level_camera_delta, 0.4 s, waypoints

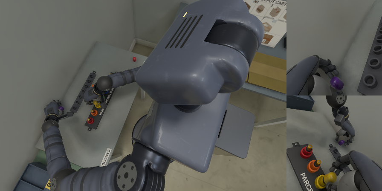R -285 831 258, 0 100 0, -99 0 -16, 23, tips 16 29 124, 24 67 125, 6 66 125, -10 43 56, -22 41 51. L -522 896 235, -12 97 22, 47 26 -85, 36, tips 15 -22 124, 24 -72 125, 6 -72 125, -10 -40 66, -22 -39 60. Base. Camera 1777, 0 94 34, 100 0 0

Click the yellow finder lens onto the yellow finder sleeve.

R499493499500500500498t500502500i500500500m500500500r500500500l501500501 L500500500500500500501t501501501m500501500r500500500l501499500
